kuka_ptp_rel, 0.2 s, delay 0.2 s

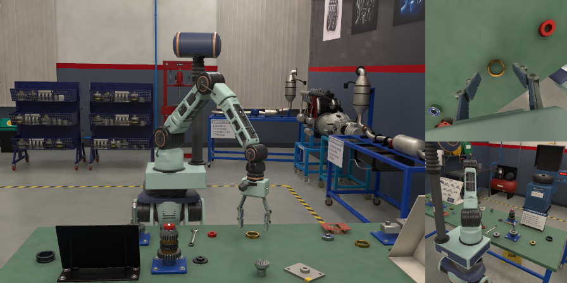R joints -39 41 0 100 -1 39 70, 421 321 45, 0 -1 -100, -49 -87 1, 88. Torso joints 391. Base. Camera 2015 1 628, -98 10 -16, 10 100 2

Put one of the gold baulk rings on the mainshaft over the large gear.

PTP_REL {A1 0.13, A2 0.74, A3 -0.01, A4 0.54, A5 0.27, A6 -1.77, A7 0.14}
GRIP(73.9)
